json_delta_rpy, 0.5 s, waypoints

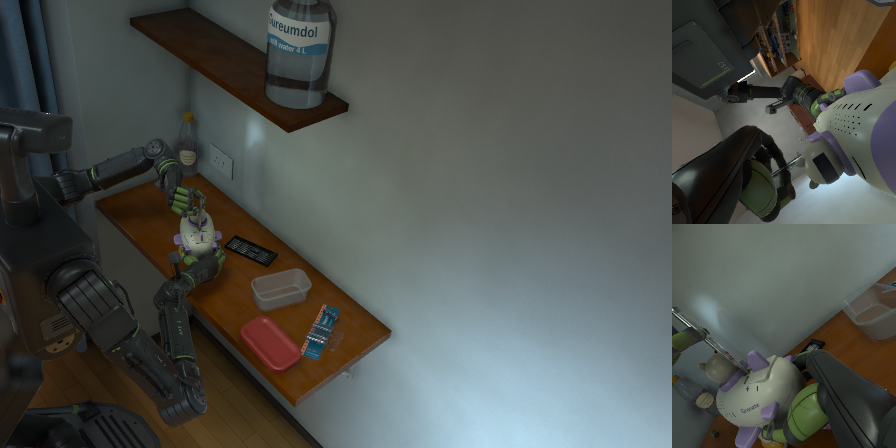R 464 20 80, 44 88 -20, 89 -45 -1, 73, tips 16 3 125, 21 92 126, 5 90 125, -12 85 121, -28 104 102. L 473 19 221, 46 -87 -20, 89 46 8, 0, tips 18 -36 106, 19 -54 106, 7 -45 62, -10 -44 55, -22 -42 50. Base. Camera -292 -1062 1271, 61 49 -62, 71 -70 14

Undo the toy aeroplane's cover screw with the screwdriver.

{"right": {"position": {"x": -0.6, "y": 0.1, "z": 0.6}, "rotation": {"roll": -0.1, "pitch": -0.2, "yaw": 0.0}, "grip": 0.61, "thumb": {"thumb_x": 4.4, "thumb_y": 54.1, "thumb_z": -13.0}, "index": {"index_x": -1.3, "index_y": -37.0, "index_z": -4.1}, "middle": {"middle_x": 1.0, "middle_y": -19.9, "middle_z": -3.9}, "ring": {"ring_x": 0.0, "ring_y": -0.2, "ring_z": 0.0}, "little": {"little_x": -0.1, "little_y": 0.6, "little_z": -0.6}}, "left": {"position": {"x": -1.1, "y": -0.2, "z": -0.1}, "rotation": {"roll": 0.0, "pitch": 0.1, "yaw": -0.5}, "thumb": {"thumb_x": 1.1, "thumb_y": -12.1, "thumb_z": -4.9}, "index": {"index_x": 3.8, "index_y": 15.1, "index_z": -13.5}, "middle": {"middle_x": 0.0, "middle_y": 0.0, "middle_z": 0.1}, "ring": {"ring_x": -0.1, "ring_y": -0.1, "ring_z": -0.2}, "little": {"little_x": 0.5, "little_y": 0.0, "little_z": 0.2}}}
